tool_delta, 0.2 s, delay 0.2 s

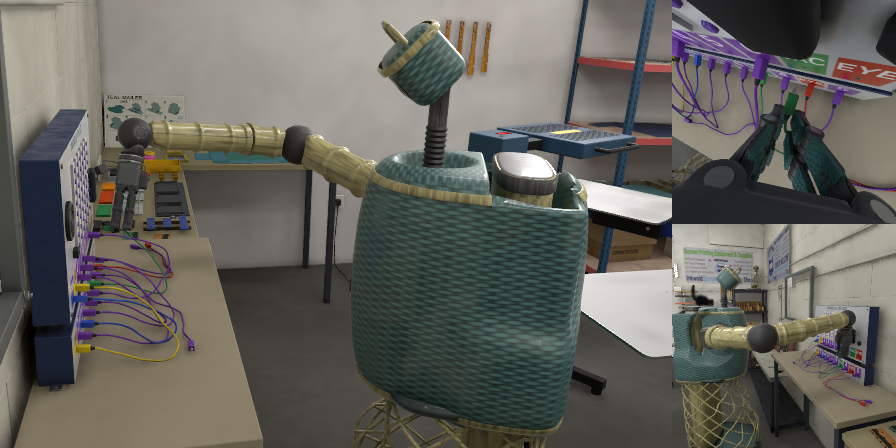R -518 531 1627, -6 92 -40, -24 37 90, 12. Base. Camera 694, 2 30 95, 100 -5 0

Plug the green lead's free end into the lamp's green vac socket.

R503502500501500499488
